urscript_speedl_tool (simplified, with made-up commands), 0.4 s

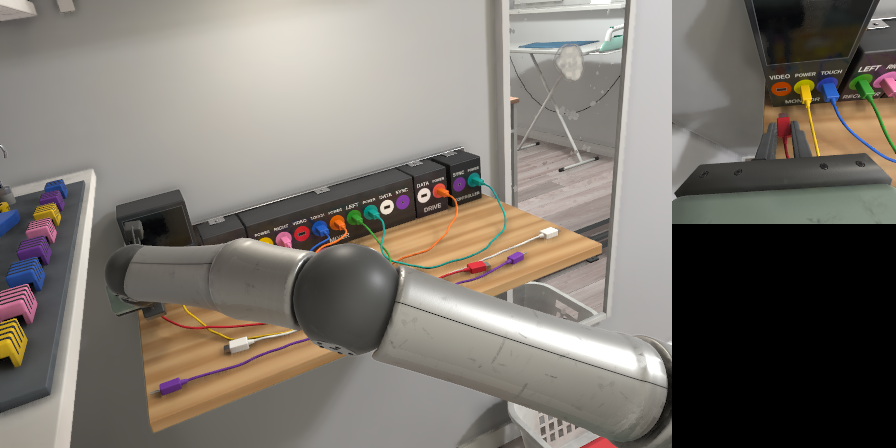R -388 432 762, -31 61 73, 92 0 39, 19. Base. Camera 482, -6 40 91, 99 15 0

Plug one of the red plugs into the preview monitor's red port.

speedl(in_tool([0.010, 0.000, 0.005, 0.00, 0.00, 0.00]), a=5)
rq_move(255)
set_base([0.000, 0.000, 0.000])
